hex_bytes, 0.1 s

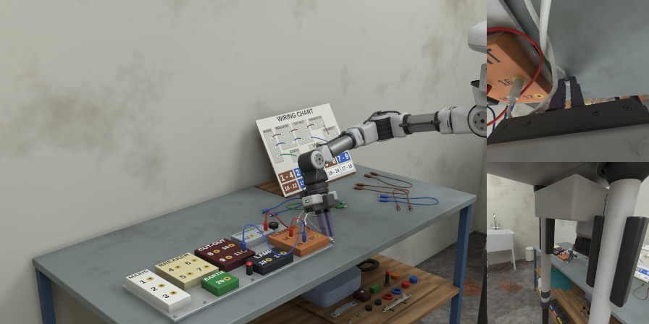R 242 747 1655, 20 89 -41, 76 13 64, 10. Base. Camera 772, -1 30 95, 100 2 0

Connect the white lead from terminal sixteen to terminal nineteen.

7FF8108027C27FE85CFFF800800800
